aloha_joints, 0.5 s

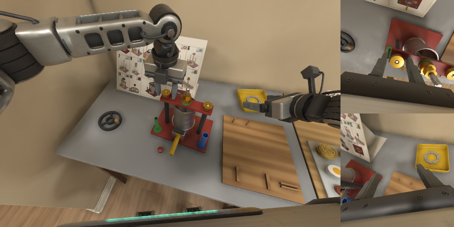R joints 66 98 -94 133 31 -29 55, 402 -332 177, 73 17 -66, 24 -97 0, 89. L joints 88 11 -90 85 -92 90 52, 443 -15 198, 1 0 -100, -38 -92 -1, 44. Torso joints 465. Base. Head -4 54. Camera 113 -5 529, 59 -4 -81, -7 -100 0
[1.536, 0.185, -1.564, 1.488, -1.612, 1.570, 0.910, 0.40, 1.161, 1.708, -1.637, 2.329, 0.544, -0.506, 0.960, 0.81, 0.465, 0.000, 0.000, 0.000, -0.069, 0.936]

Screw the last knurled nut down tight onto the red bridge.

[1.522, 0.181, -1.545, 1.479, -1.622, 1.589, 2.101, 0.40, 1.160, 1.708, -1.637, 2.329, 0.544, -0.506, 0.959, 0.81, 0.465, 0.000, 0.000, 0.000, -0.070, 0.936]
